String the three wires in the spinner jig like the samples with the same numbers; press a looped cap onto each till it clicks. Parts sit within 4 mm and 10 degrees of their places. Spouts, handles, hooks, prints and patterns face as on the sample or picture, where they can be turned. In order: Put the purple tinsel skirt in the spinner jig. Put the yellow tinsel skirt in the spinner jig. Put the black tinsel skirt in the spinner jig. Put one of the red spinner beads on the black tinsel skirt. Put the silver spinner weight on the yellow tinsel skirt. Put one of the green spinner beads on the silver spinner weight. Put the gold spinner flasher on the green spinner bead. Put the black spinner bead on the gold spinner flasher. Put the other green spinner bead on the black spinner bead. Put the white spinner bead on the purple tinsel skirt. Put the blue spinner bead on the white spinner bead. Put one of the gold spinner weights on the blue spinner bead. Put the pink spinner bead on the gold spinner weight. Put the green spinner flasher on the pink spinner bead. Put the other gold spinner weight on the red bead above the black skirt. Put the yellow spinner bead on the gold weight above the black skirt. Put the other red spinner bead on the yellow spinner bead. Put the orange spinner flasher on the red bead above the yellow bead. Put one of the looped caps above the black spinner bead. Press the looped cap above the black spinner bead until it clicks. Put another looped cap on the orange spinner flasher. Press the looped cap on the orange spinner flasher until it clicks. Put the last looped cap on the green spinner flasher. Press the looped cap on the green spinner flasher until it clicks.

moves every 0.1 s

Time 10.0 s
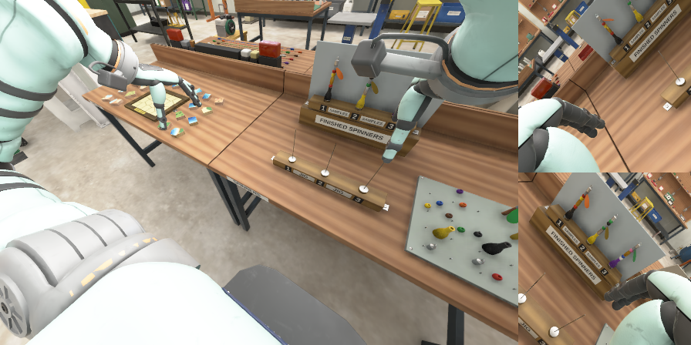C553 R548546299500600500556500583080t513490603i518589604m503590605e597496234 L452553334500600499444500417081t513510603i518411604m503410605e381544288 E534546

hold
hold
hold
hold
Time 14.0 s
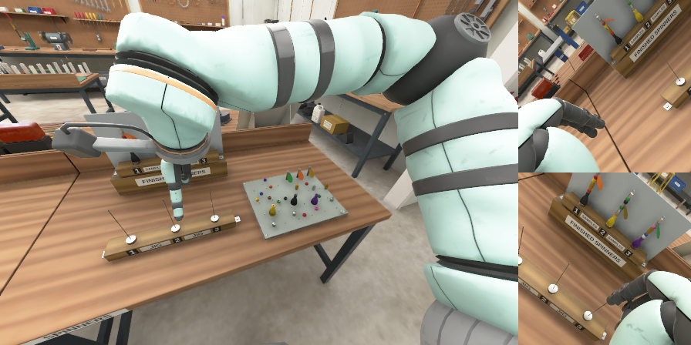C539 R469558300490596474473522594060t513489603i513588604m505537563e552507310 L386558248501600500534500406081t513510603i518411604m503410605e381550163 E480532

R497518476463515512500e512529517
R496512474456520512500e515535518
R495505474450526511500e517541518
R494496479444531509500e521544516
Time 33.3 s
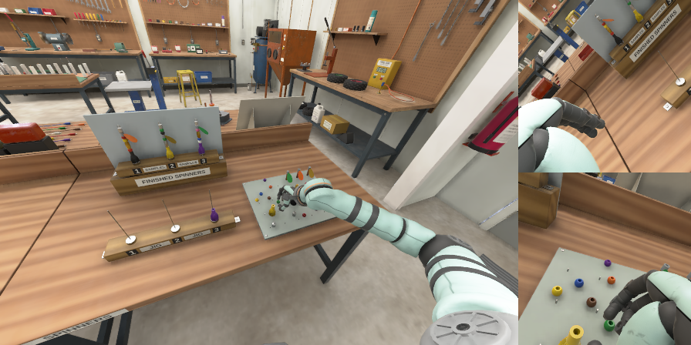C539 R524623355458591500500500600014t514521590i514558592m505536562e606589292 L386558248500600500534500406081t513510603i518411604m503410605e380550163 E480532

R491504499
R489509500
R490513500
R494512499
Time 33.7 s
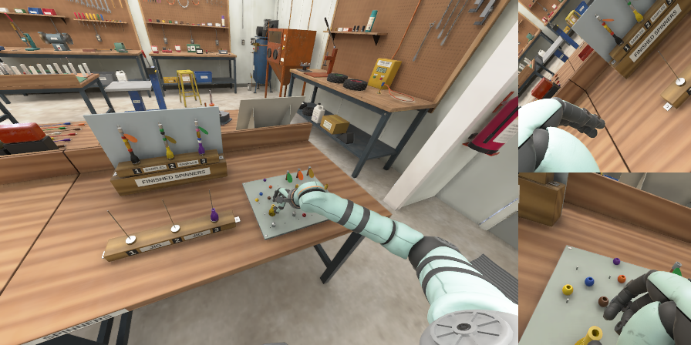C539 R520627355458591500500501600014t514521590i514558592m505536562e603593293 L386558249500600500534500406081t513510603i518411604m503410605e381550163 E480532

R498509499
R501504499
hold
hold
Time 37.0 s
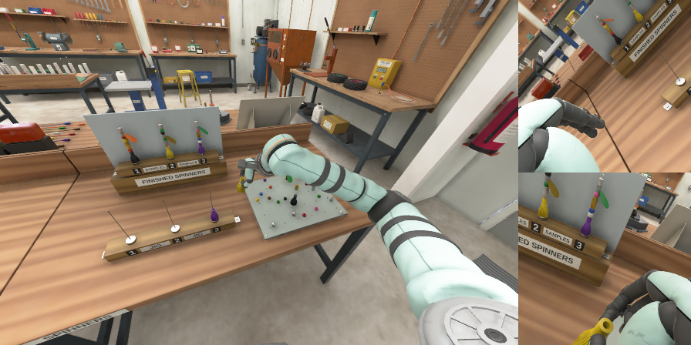C539 R489588346460591492481500598003t515527590i516548592m505538553e582578314 L386558248500600500534500406081t513510603i518411604m503410605e381550163 E480532

R460470488501492500500
R457475487501492500500
R455483486500492500500
R453491485500493500500
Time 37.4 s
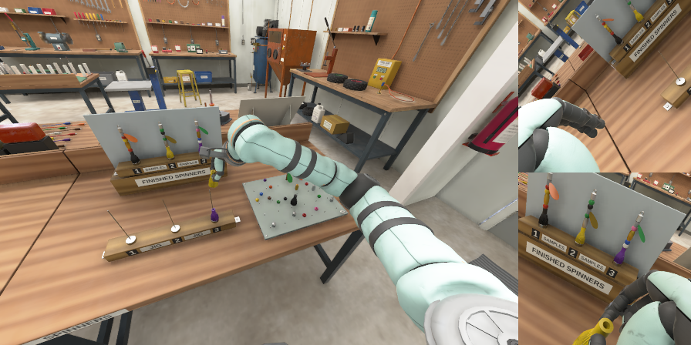C539 R469580340463592487469500595003t515527590i516548592m505538553e564571321 L386558248500600500534500406081t513510603i518411604m503410605e381550163 E480532

R452496485500493500500e454500502
R452499485500493500500e454503499
R453500485501493500500e457501496
R458502487501493501500
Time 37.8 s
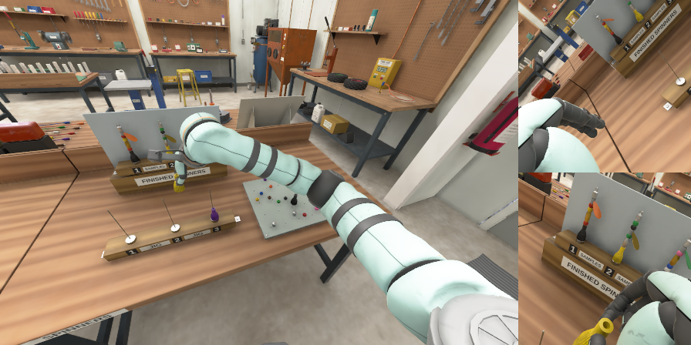C540 R448579333465592484458500591003t515527590i516548592m505538553e544570321 L386558248500600500534500406081t513510603i518411604m503410605e381550163 E480532

R465503489500494501500
R475505491500496501500
R485506495500498501500
R494505498
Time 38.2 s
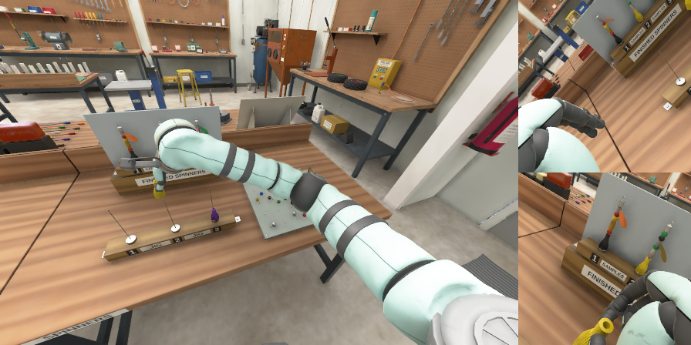C539 R438582330466592482453501589003t515527590i516548592m505538553e534570318 L386558248500600500534500406081t513510603i518411604m503410605e381550163 E480532

R499502499
hold
hold
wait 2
R503498500
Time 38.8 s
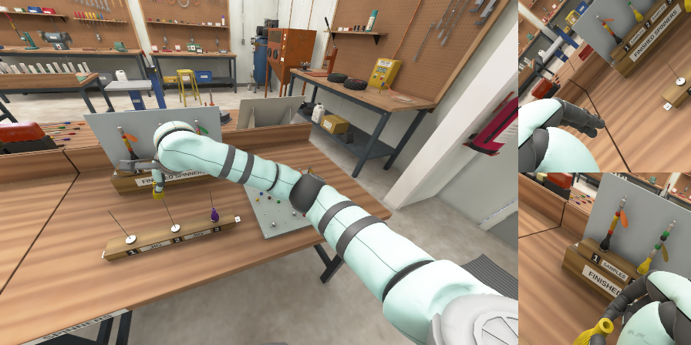C539 R437583330466592482454500589003t515527590i516548592m505538553e533571318 L386558248501600500534500406081t513510603i518411604m503410605e381550163 E480532

hold
hold
hold
R501500499501499499500
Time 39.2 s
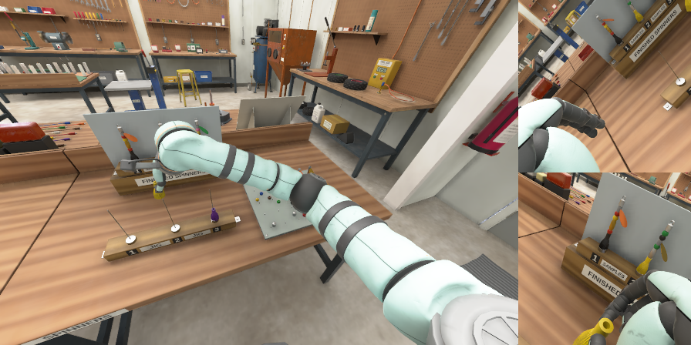C540 R438583330466592482453500588003t515527590i516548592m505538553e533571318 L386558248500600500534500406081t513510603i518411604m503410605e381550163 E480532

R501501499502499497500
R501502499502500497500
R501502499502500497500
R502502499502500496500
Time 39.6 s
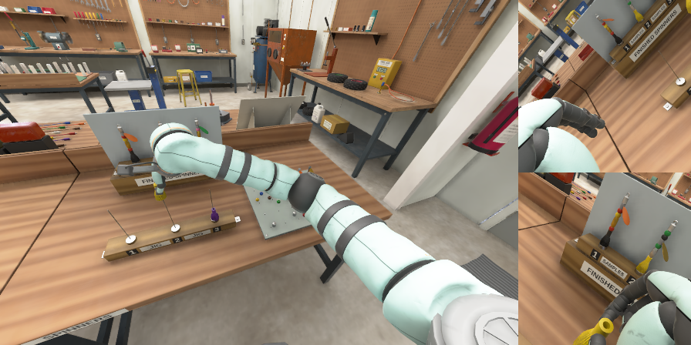C540 R438584330471594484453500588003t515527590i516548592m505538553e532570318 L386558248501600500534500406081t513510603i518411604m503410605e381550163 E480532

R502503499502500496500
R501504499
R501504500501500499500
R502503500
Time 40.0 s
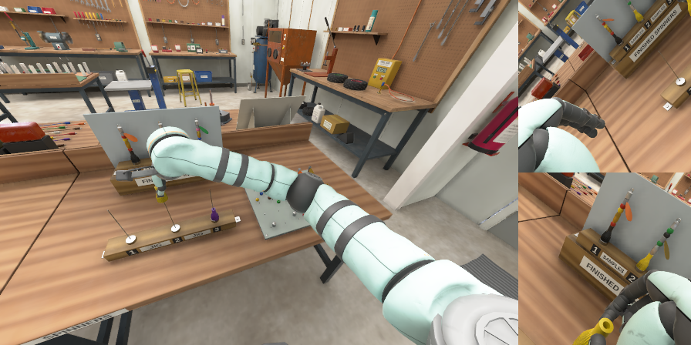C539 R438587331474596486453500588003t515527590i516548592m505538553e531570317 L386558248501600500534500406081t513510603i518411604m503410605e381550163 E480532

R502503499
hold
hold
hold
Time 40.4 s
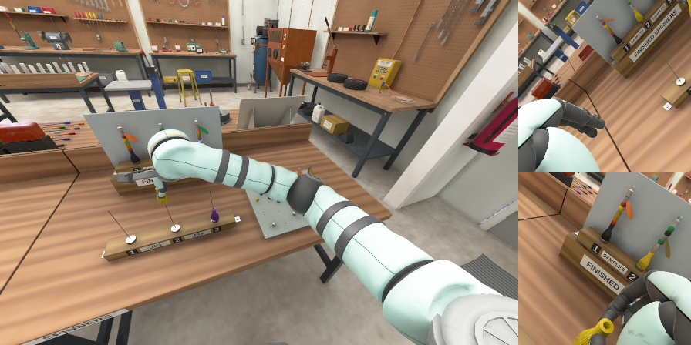C540 R438588330474596486453500588003t515527590i516548592m505538553e532571317 L386558248501600500534500406081t513510603i518411604m503410605e381550163 E480532

R501504499
R501510499
R502518499
R502525500
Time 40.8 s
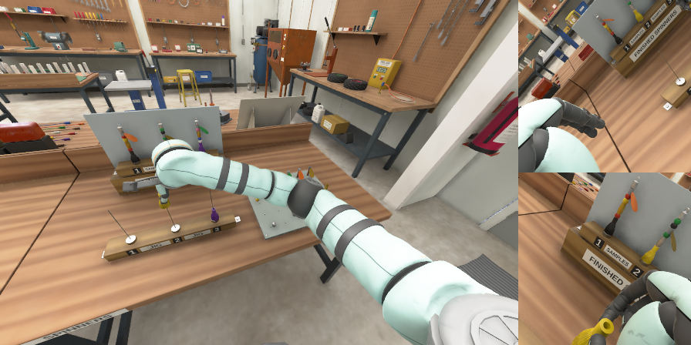C539 R438594330474596486453500588003t515527590i516548592m505538553e532574317 L386558248501600500534500406081t513510603i518411604m503410605e381550163 E480532

R501530500
R501533499
R502534499
R502533499
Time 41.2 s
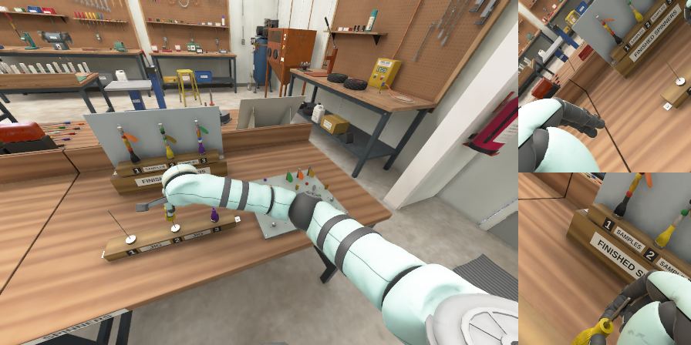C540 R438610331474596486453500588003t515527590i516548592m505538553e534582314 L386558248501600500534500406081t513510603i518411604m503410605e381550163 E480532

R501531499
R501527499
R501519499
R502511499
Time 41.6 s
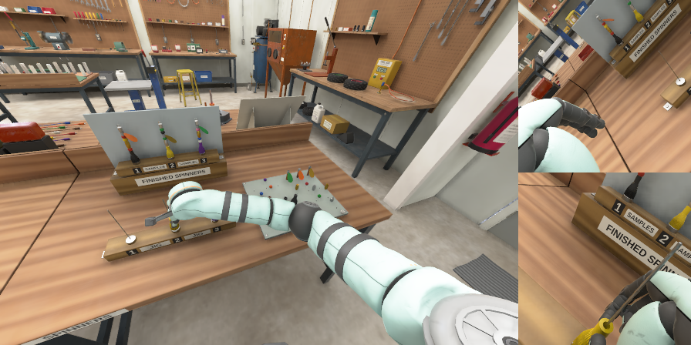C540 R438621330474596486453500588003t515527590i516548592m505538553e535588311 L386558248501600500534500406081t513510603i518411604m503410605e381550163 E480532

R502504499
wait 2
Rt500503499i500496499
R501498500t500501500i500499500
R501497500t500499500i500501500
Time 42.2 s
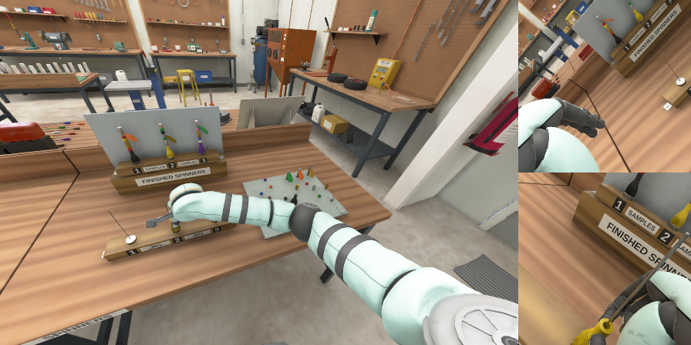C539 R438621331474596486453500588003t515527590i515548592m506538553e535589311 L386558248501600500534500406081t513510603i518411604m503410605e381550163 E480532

R502496499t500499500
R503493500t500498500i500502500
R504488501t500497500i500503500
R507478503t499494501i499507500m500500501
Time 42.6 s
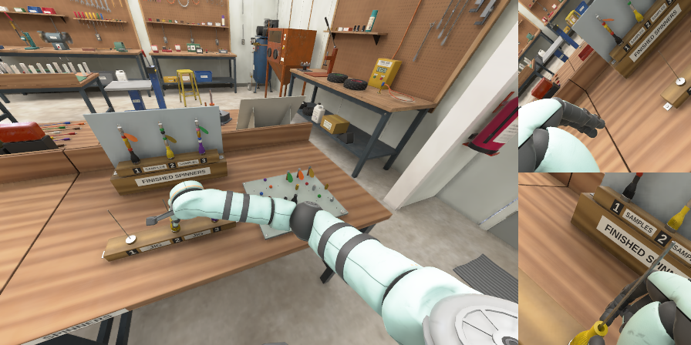C540 R438619331474596486453500588007t515524591i515550592m506538553e536588312 L386558248501600500534500406081t513510603i518411604m503410605e381550163 E480532

R510469504t500495500i499508500m500499505
R512461505t500498500m500499506e506480511
R514454506m500499506e507475513
R521455508500501500500m500500504
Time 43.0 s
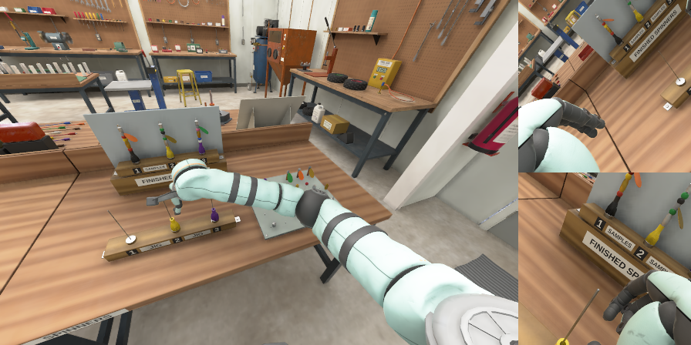C539 R443603333474596486453500588014t514520591i514558592m505536559e539580316 L386558248501600500534500406081t513510603i518411604m503410605e381550163 E480532

R528460510500502500500m500500503
R537471512499504501500
R544484513499505502500
R549496514499506502500
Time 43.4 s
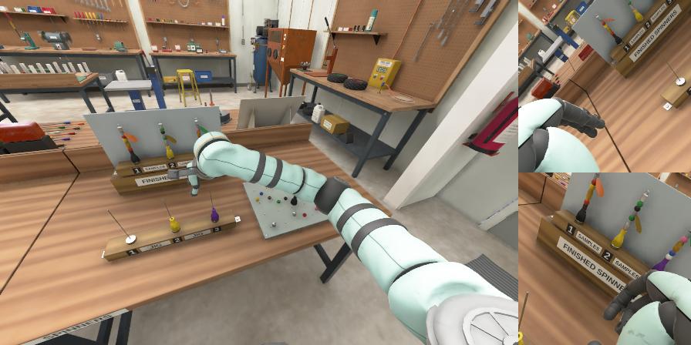C540 R458590339471595488458499591014t514520591i514558592m505536562e552575320 L386558248501600500534500406081t513510603i518411604m503410605e381550163 E480532

R550503514499506501500
R549508515500506501500
R547512515500506501500
R547515514499507501500
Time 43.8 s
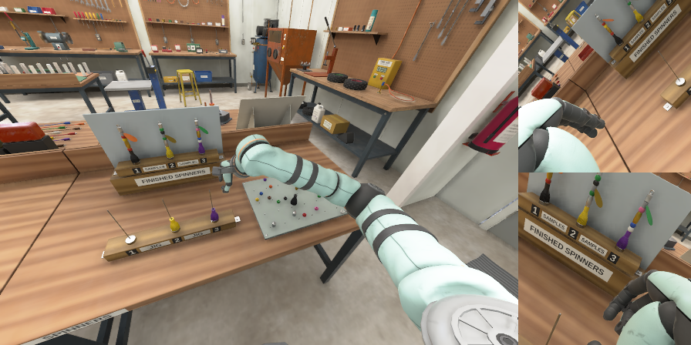C540 R479594345468594490466499594014t514520591i514558592m505536562e571577318 L386558248501600500534500406081t513510603i518411604m503410605e381550163 E480532

R547516514499507502500
R546516515499506502500
R546516515499506501500
R546516514500506501500
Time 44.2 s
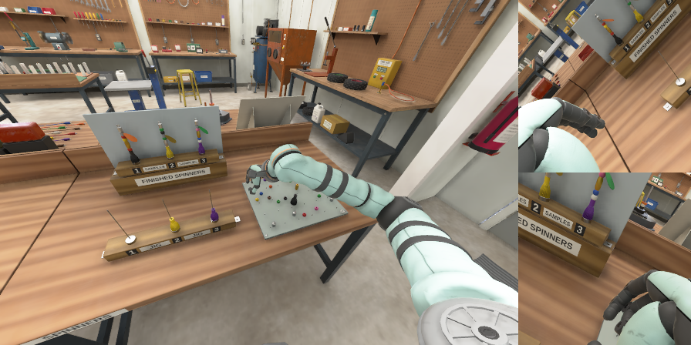C540 R499601352464593492476499597014t514520591i514558592m505536562e589580310 L386558248501600500534500406081t513510603i518411604m503410605e381550163 E480532

R546516514500506501500
R546516515500507501500e529504478
R545516514500507502500
R545516514499506502500
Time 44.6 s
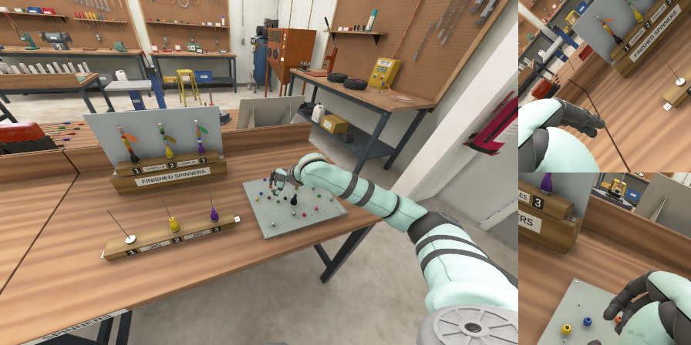C540 R519609359461592495486499599014t514520591i514558592m505536562e603581300 L386558248501600500534500406081t513510603i518411604m503410605e381550163 E480532

R546516515499506501500
R545517514500507501500
R542518513500506501500
R535517511500505501500
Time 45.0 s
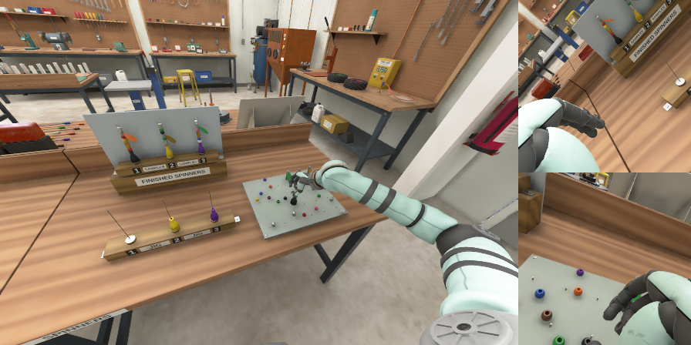C540 R538617366459591498495500600014t514520591i514558592m505536562e612580292 L386558248500600500534500406081t513510603i518411604m503410605e380550163 E480532

R528514508500505501500
R519510505
R511506503500502500500
R505502501
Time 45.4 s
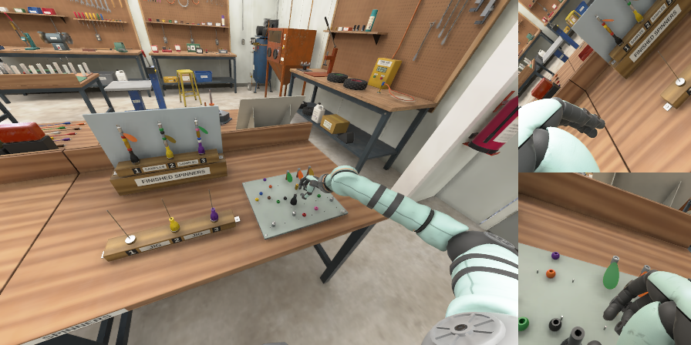C540 R547622369458591500500500600014t514520591i514558592m505536562e614580288 L386558248500600500534500406081t513510603i518411604m503410605e380550163 E480532

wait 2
R500499499
hold
R500499499
R499499499
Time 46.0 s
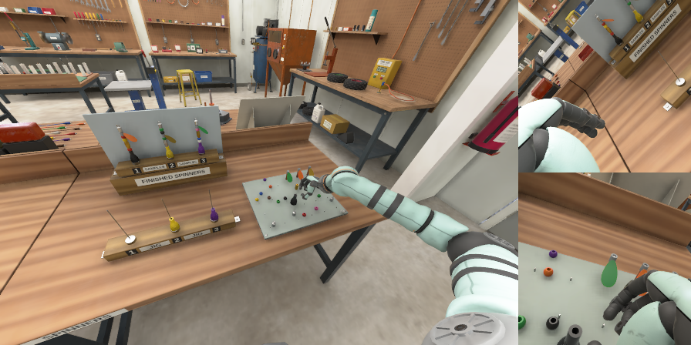C540 R548623369458591500500500600014t514520591i514558592m505536562e614580288 L386558248500600500534500406081t513510603i518411604m503410605e380550163 E480532

hold
hold
hold
R496500499
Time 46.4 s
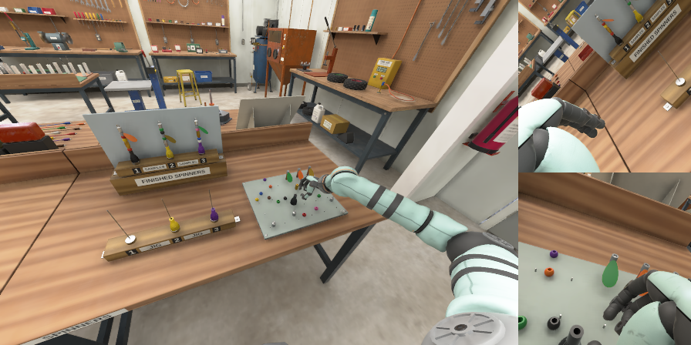C540 R547623369458591500500500600014t514520591i514558592m505536562e614580288 L386558248500600500534500406081t513510603i518411604m503410605e380550163 E480532

R491503499
R489508499
R490513499
R494512499
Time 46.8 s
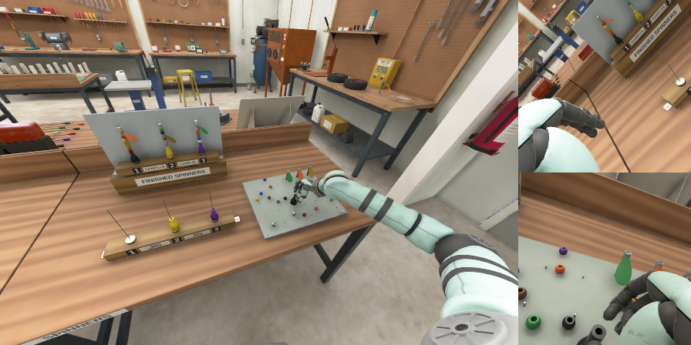C540 R543627369458591500500500600014t514520591i514558592m505536562e611584290 L386558248500600500534500406081t513510603i518411604m503410605e380550163 E480532

R498508499
R500504499
hold
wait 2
Rt500505500i500494500
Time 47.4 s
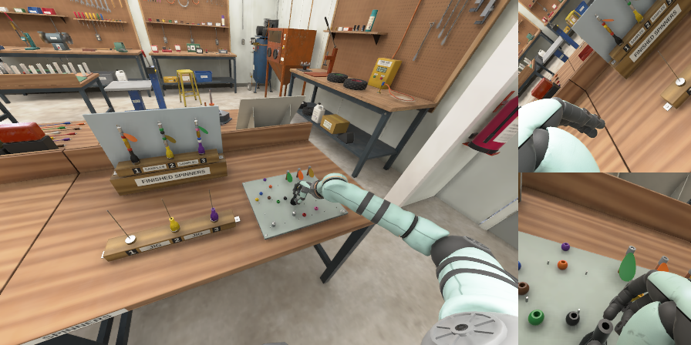C540 R542629369458591500500500600014t514520591i514558592m505536562e610586290 L386558248500600500534500406081t513510603i518411604m503410605e380550163 E480532

hold
Ri501494500
Rt500502500i501494500
Ri501494500
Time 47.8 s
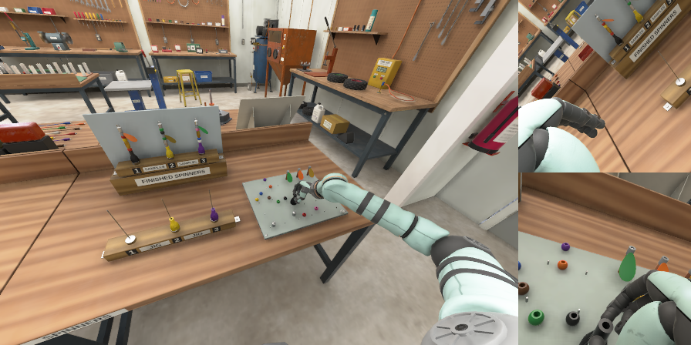C540 R542629369458591500500500600006t514525591i515551592m506536562e610586289 L386558248500600500534500406081t513510603i518411604m503410605e380550163 E480532

Rt500502500i500494500
Rt500500499i500498499
Rt500501499i500498498
Rt501504498i501496497m500500497
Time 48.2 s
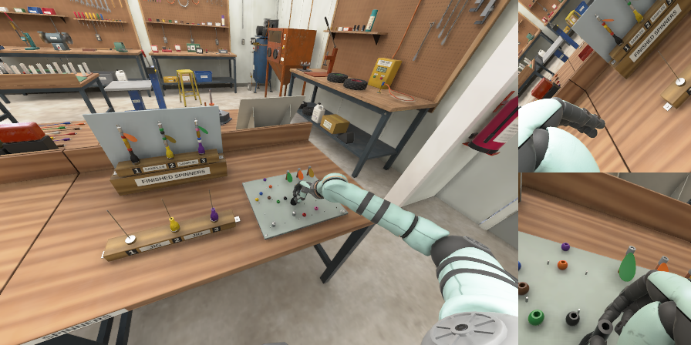C540 R543629369458591500500500600004t514525591i515548592m506536562e610586290 L386558248500600500534500406081t513510603i518411604m503410605e380550163 E480532

hold
Rt501505498i501495498
Rm500500497
hold
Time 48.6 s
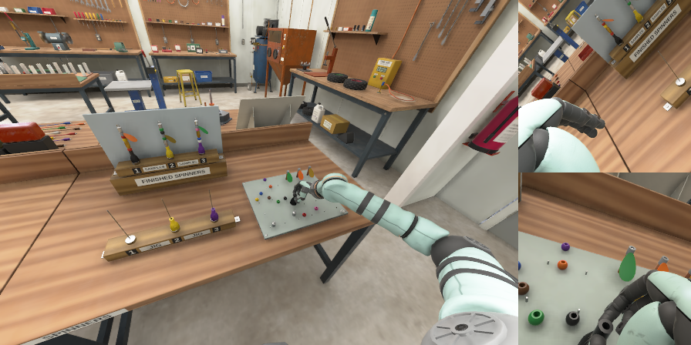C540 R542629369458591500500500600003t515526590i516547592m506536559e610586289 L386558248500600500534500406081t513510603i518411604m503410605e380550163 E480532

Rm500500497
hold
R501495499m500500497
R501489499
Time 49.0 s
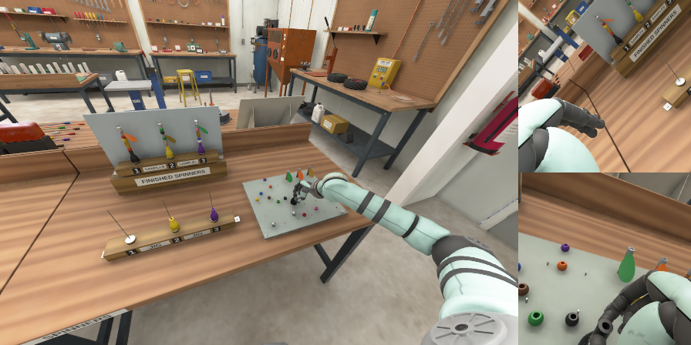C540 R543628369458591500500500600003t515526590i516547592m506536555e610586289 L386558248500600500534500406081t513510603i518411604m503410605e380550163 E480532

R500481499
R499471499
R492465496500499500500m500501499
R480463492500498500500
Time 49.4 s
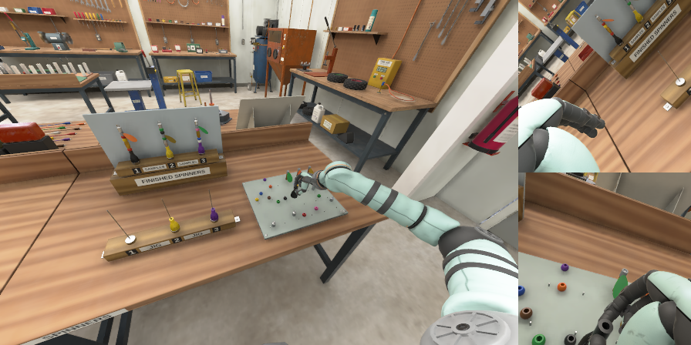C540 R540616368458591500499500600004t515526590i516547592m506537553e612580291 L386558248500600500534500406081t513510603i518411604m503410605e380550163 E480532

R470465489500497500500
R462470486500495500500
R458474484500495500500
R458475484500495500500
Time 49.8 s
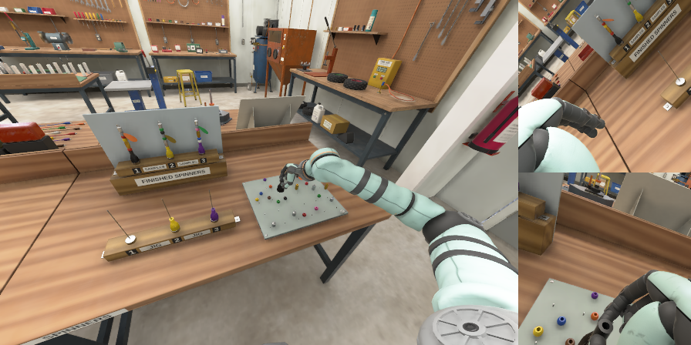C540 R523603362459591497493500600004t515526590i516547592m506537553e606577299 L386558248500600500534500406081t513510603i518411604m503410605e380550163 E480532

R458476484500495500500
R458475484500495500500
R458475484500495500500
R458475484500495500500
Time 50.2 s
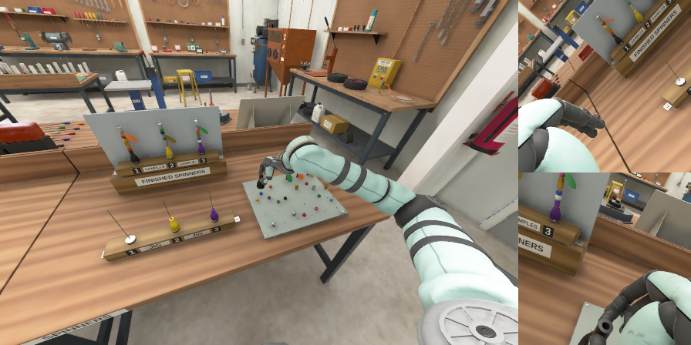C540 R504593355460591494486500599004t515526590i516547592m506537553e595575309 L386558248500600500534500406081t513510603i518411604m503410605e381550163 E480532

R459475484500495500500
R459475484500495500500
R458476484500495501500e461493517
R457478484500496501500e459493515
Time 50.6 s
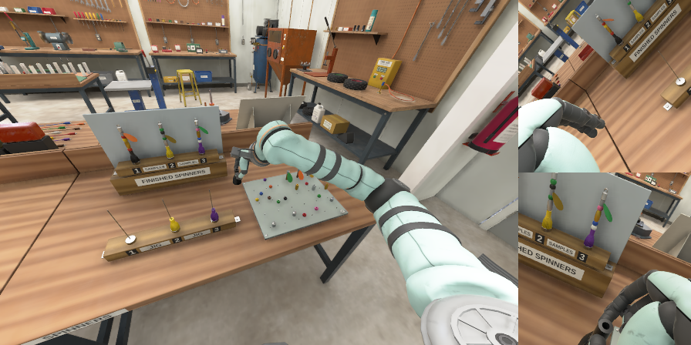C540 R485583348460591491478500598004t515526590i516547592m506537553e579571317 L386558248500600500534500406081t513510603i518411604m503410605e381550163 E480532

R456483483500496500500e458492512
R455488483500495500500e457494509
R454492482500495500500
R454496482500495500500
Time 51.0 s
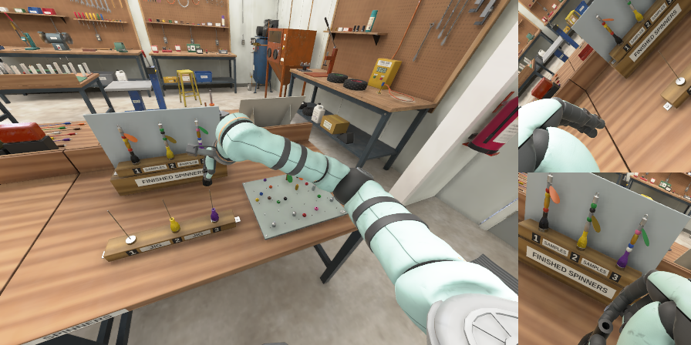C539 R464579340462592488472501596004t515526590i516547592m506537553e560568322 L386558248500600500534500406081t513510603i518411604m503410605e381550163 E480532

R454498482501495501500
R454500482501495501500
R455500483500496500500
R454499483500496501500
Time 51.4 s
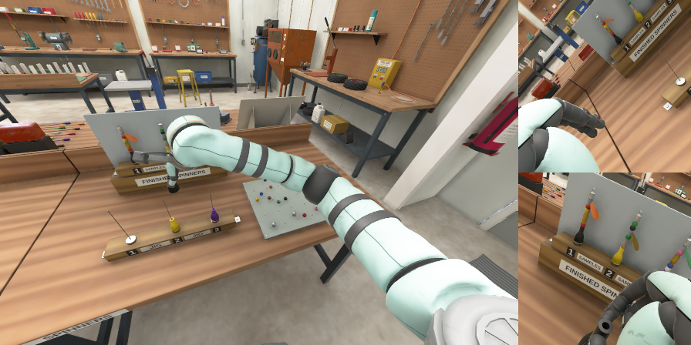C539 R443580333463592486465501594004t515526590i516547592m506537553e540566321 L386558248500600500534500406081t513510603i518411604m503410605e381550163 E480532

R454499482500495501500
R454499482500495500500
R454499483501496501500
R455499483501496501500
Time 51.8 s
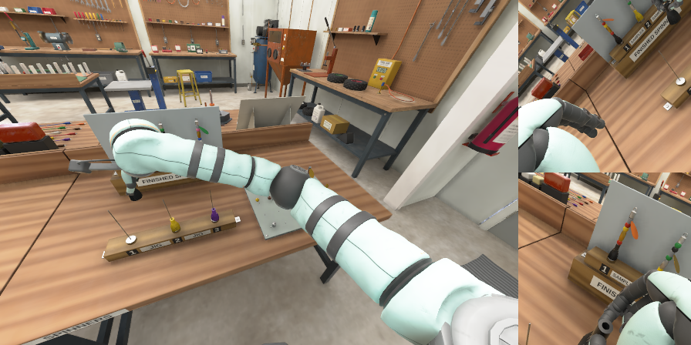C539 R422580325465592483458501591003t515526590i516547592m506537553e521563315 L386558248500600500534500406081t513510603i518411604m503410605e381550163 E480532

R460500485500496501500
R467502488500497501500
R476504491501497501500
R487506495
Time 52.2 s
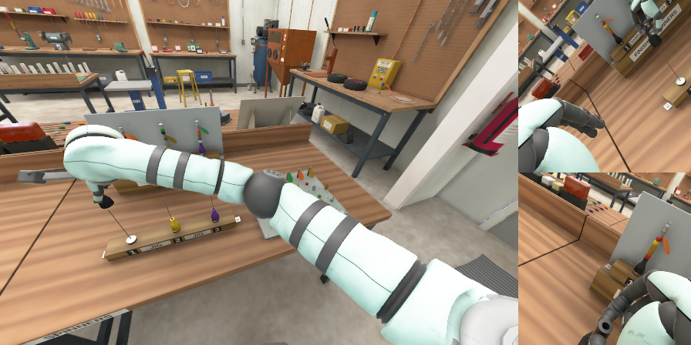C539 R408582320466592482453500588003t515526590i516547592m506537553e508560306 L386558248500600500534500406081t513510603i518411604m503410605e381550163 E480532

R495505497500499501500
hold
R501499500500500501500
hold
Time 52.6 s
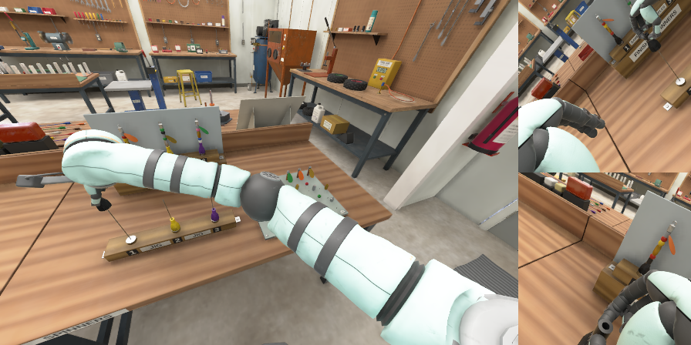C539 R407583320465592482453500588003t515526590i516547592m506537553e506561305 L386558248500600500534500406081t513510603i518411604m503410605e381550163 E480532

hold
hold
R502498499
R503497499
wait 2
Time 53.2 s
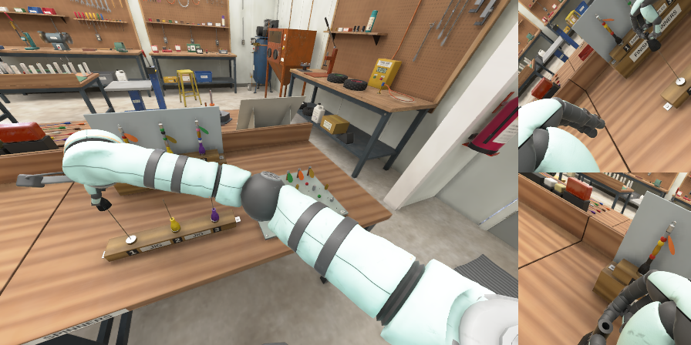C539 R407583320465592482453500588003t515526590i516547592m506537553e507561305 L386558248500600500534500406081t513510603i518411604m503410605e381550163 E480532

R502498500
hold
R502499499
R502503499
R503507500
R502507500
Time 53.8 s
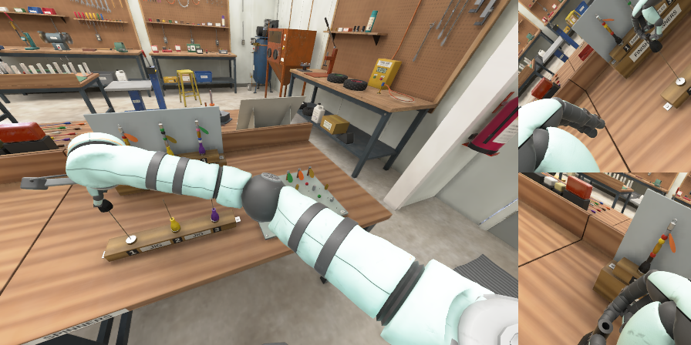C539 R407585320465592482453500588003t515526590i516547592m506537553e507562306 L386558248501600500534500406081t513510603i518411604m503410605e381550163 E480532

R502506500
R502507499t501505498i501494497
R502510499
R501517499
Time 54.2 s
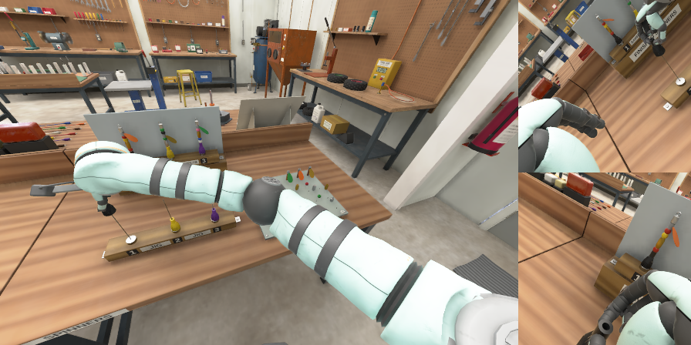C539 R408589320465592482453500588003t515526590i516547592m506537553e508565305 L386558248501600500534500406081t513510603i518411604m503410605e381550163 E480532

R501524499
R502529499
R502533499
R502535499
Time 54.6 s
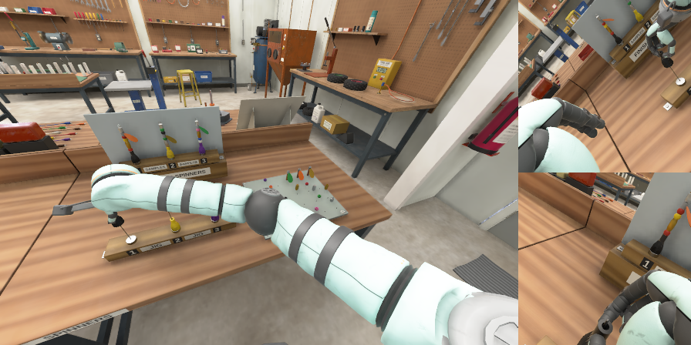C539 R407603320465592481453500588003t515526590i516547592m506537553e509572304 L386558248501600500534500406081t513510603i518411604m503410605e381550163 E480532

R502535499
R502532499
R502528499e499510495
R502520500e498504497
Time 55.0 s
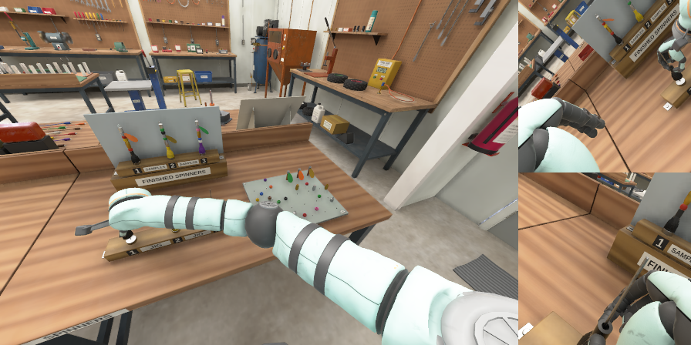C539 R408618320465592482453500588003t515526590i516547592m506537553e509578301 L386558248501600500534500406081t513510603i518411604m503410605e381550163 E480532

R502512500e498500498
R502504499e498499499
hold
hold
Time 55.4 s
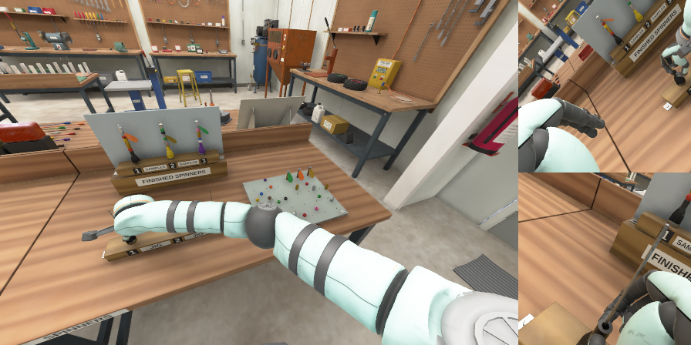C539 R408621320465592482453500588003t515526590i516547592m506537553e509579301 L386558248501600500534500406081t513510603i518411604m503410605e381550163 E480532

hold
Rt500503499i501497499
Rt500500499i500499500
R502497499t500499500i500501500
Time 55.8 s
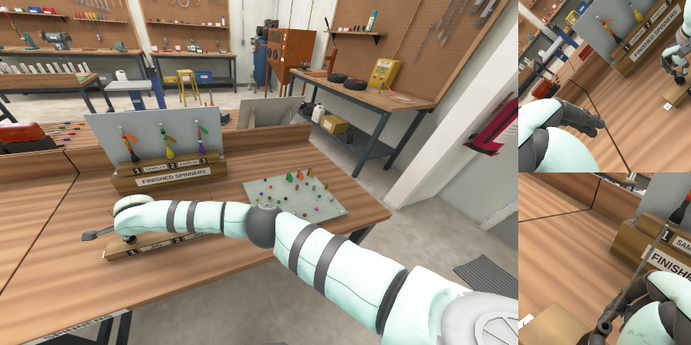C539 R408621320465592482453500588004t515526590i516547592m506537553e509579301 L386558248501600500534500406081t513510603i518411604m503410605e381550163 E480532

R502496500t500498500i499502500
R503492500t500497500i500502499
R505486501t500497500i500503499
R508477503t499493501i499510500m500499503
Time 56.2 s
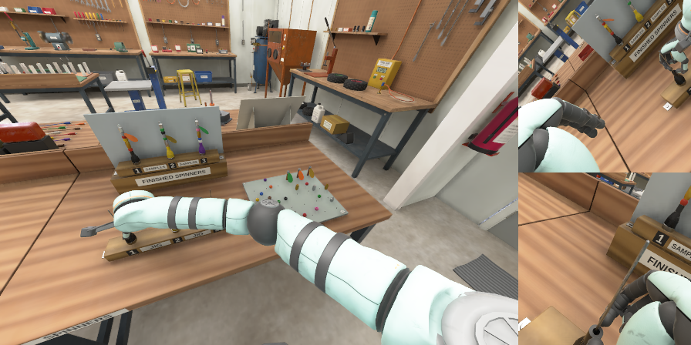C539 R409617320465592482453500588009t515522590i515550592m506537553e510578303 L386558248501600500534500406081t513510603i518411604m503410605e381550163 E480532

R510468504t499497500i499509500m500500505
R512460505t499500500i499506500m500500505
R515454506m500500505
R523455507500501500500t500501500m500500504e516481517
